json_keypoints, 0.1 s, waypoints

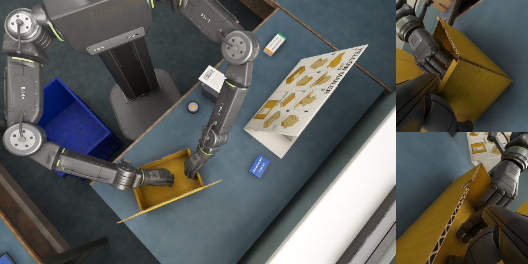R 571 -53 17, 25 1 -97, 10 99 4, 29, tips 14 18 105, 18 60 105, 3 60 105, -10 60 102, -23 61 92. L 586 75 24, 35 -1 -94, -4 100 -2, 15, tips 10 -25 103, 17 -51 103, 4 -53 104, -10 -54 102, -23 -55 92. Base. Camera 704 26 1045, -24 11 -96, 41 91 1
{"right": {"points": [540.8, -54.6, 133.1, 568.3, -77.6, 16.1, 573.0, -29.2, 17.8], "thumb": [14.1, 18.4, 104.7], "index": [18.0, 59.7, 105.1], "middle": [2.9, 59.6, 105.5], "ring": [-10.1, 59.8, 102.4], "little": [-22.9, 61.5, 91.5]}, "left": {"points": [543.7, 76.0, 136.4, 585.3, 92.7, 23.7, 586.8, 58.0, 24.5], "thumb": [9.9, -24.9, 103.2], "index": [17.5, -51.1, 103.5], "middle": [3.9, -53.3, 104.1], "ring": [-10.2, -54.5, 101.9], "little": [-23.0, -54.9, 91.8]}, "base": [0.0, 0.0, 0.000]}

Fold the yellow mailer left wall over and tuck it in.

{"right": {"points": [540.8, -54.6, 132.4, 568.3, -77.6, 15.3, 573.0, -28.5, 17.2], "thumb": [12.1, 17.4, 104.7], "index": [17.9, 58.9, 105.1], "middle": [2.9, 59.8, 105.5], "little": [-22.9, 61.6, 91.5]}, "left": {"points": [545.5, 76.0, 141.5, 585.7, 96.8, 28.2, 587.3, 52.4, 29.3], "thumb": [10.8, -20.6, 103.7], "index": [17.5, -57.8, 105.3], "middle": [3.9, -58.2, 105.1], "ring": [-10.2, -58.4, 101.9], "little": [-23.0, -60.8, 91.8]}, "base": [0.0, -0.2, -0.001]}
